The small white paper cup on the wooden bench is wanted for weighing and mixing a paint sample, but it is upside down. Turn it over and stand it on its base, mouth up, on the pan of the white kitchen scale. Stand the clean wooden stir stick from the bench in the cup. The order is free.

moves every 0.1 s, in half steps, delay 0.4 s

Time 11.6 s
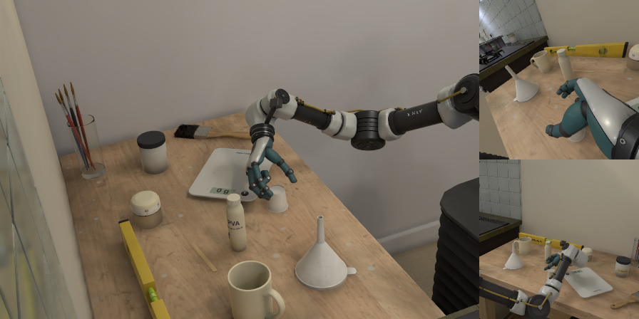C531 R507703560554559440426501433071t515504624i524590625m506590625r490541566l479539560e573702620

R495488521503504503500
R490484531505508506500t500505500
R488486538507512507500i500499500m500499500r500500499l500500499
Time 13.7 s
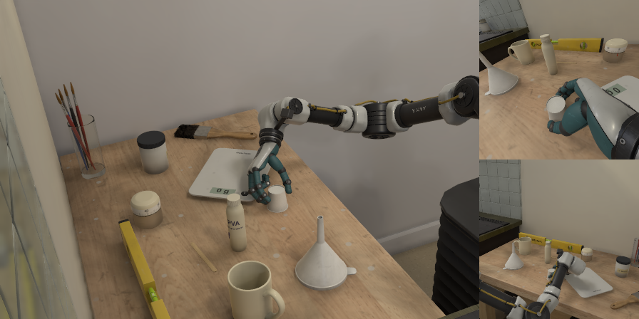C531 R505715568538571440415500447050t515514624i523579625m506579625r490540567l478539559e582701631

Ri500495500
Rt500503500i500500499m500498500r500500499
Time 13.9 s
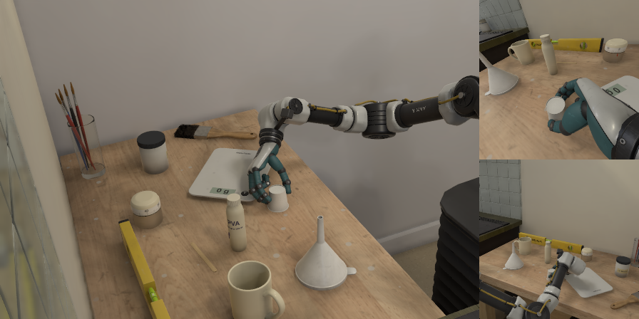C531 R505715568538571440415500447046t515515624i523576625m506577626r490540567l478539559e582701631

Ri500501500r500500498l501500499
hold
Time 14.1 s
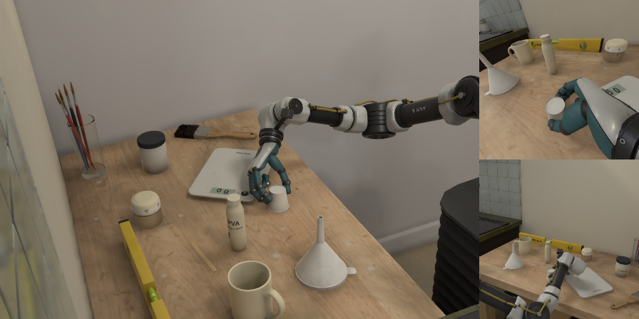C531 R505715568538571440415500447045t515515625i524574625m506576626r490540567l478539559e582701631

Rr500500498l500500498
Ri500499500m500498499
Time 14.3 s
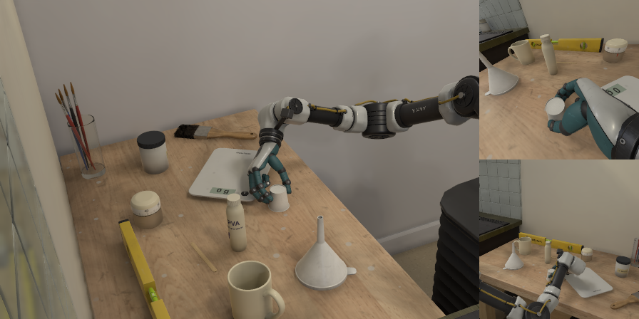C531 R505715568538571440415500447046t515514625i524573625m507576626r490540566l478539559e582701631

hold
hold
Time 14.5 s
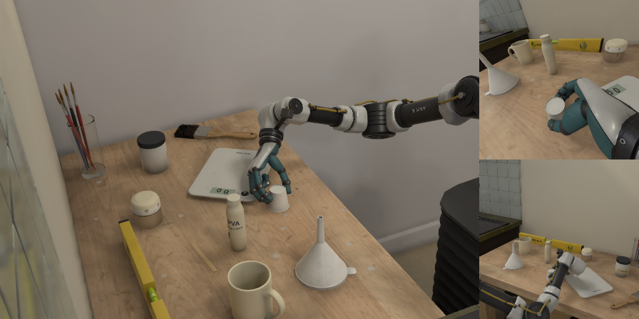C531 R505715568538571440415500447045t515516625i524575626m506576626r490540565l479539558e582701631

R503484497504500502500
R503470497508498506500
R503466497515496511500
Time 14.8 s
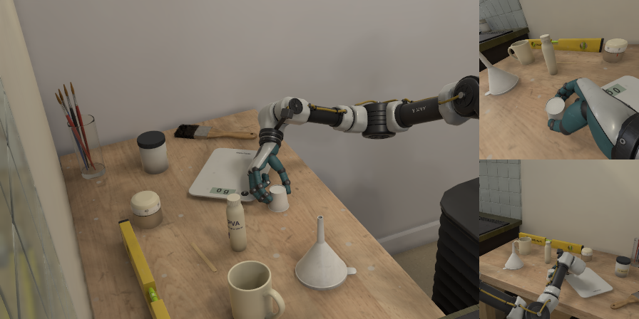C531 R505715568538571440415500447044t515516625i524574626m506576626r490540564l478539557e582701631

R504472496520496514500
R505474493525494516500
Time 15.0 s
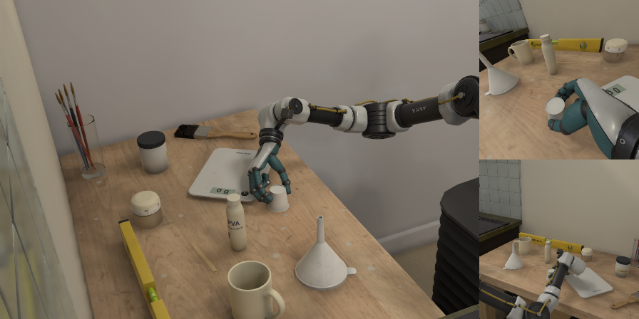C531 R505715568538571440415500447044t515516625i524574626m506575625r490540564l478539557e582701631

R506476492529492517500
R506478492530492522500
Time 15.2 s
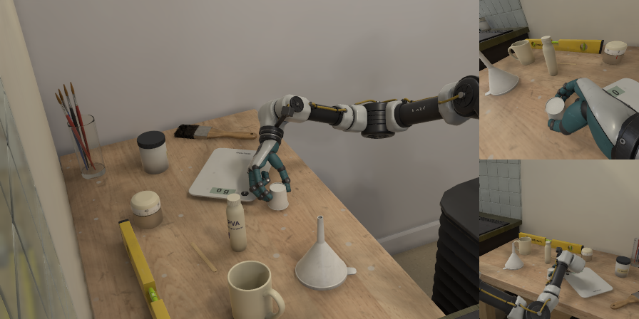C531 R505711568536575445416500445044t515516625i524574626m506575625r490540564l478539557e581700631

R505482493530492522500
R506484495530492522500
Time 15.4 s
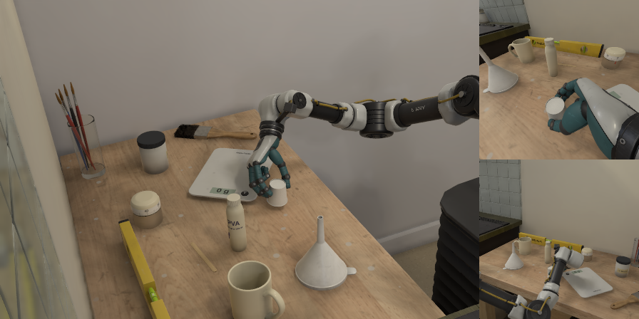C531 R505709568533580450417500445044t515516625i524574626m506575625r490540564l478539557e580701629

R507486493530492522500
R507490493530492524500
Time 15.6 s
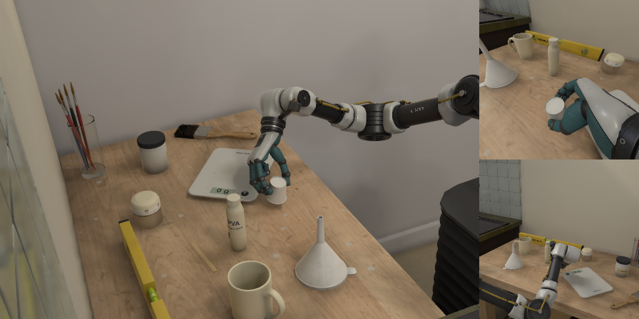C531 R505707568529587460419500442044t515516625i524574626m506575625r490540564l478539557e578702626

R506492492530492524500
R506492492530492524500
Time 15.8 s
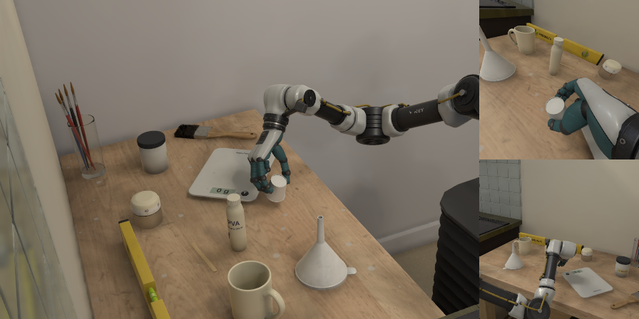C531 R505706568521594473421500439044t515516625i524574626m506575625r490540564l478539557e576704623

R506494492528492523500
R507498493527492524500
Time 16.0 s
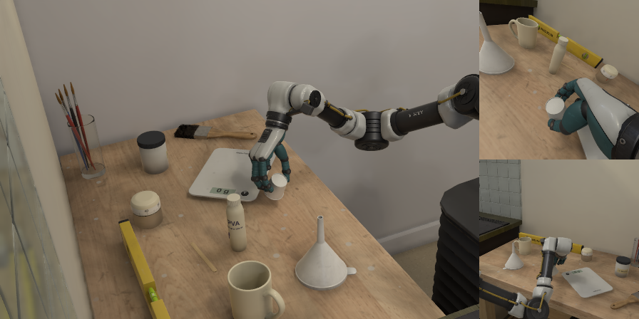C531 R505705568515597481422500438044t515516625i524574626m506575625r490540564l478539557e575706619

R507498493528492526500
R509500495528492526500
